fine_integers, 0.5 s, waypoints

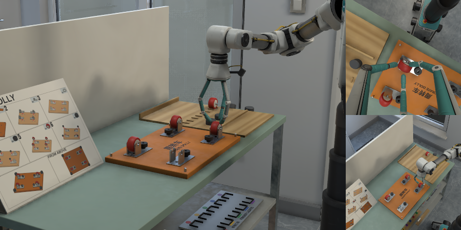R 445 -202 87, 0 0 -100, 28 96 0, 38, tips 0 -26 199, 22 13 200, -22 13 200. Base. Camera 142 1662 636, 23 -93 -27, -97 -24 0
44461,-20155,8719,4395,31063,-18,3827,0,-2556,19924,2197,1300,19994,-2192,1309,19957,0,0,0

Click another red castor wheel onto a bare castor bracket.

44370,-20317,7699,4457,31056,82,3438,0,-2356,19924,1896,1101,19894,-1992,1109,19957,-12,-37,-1
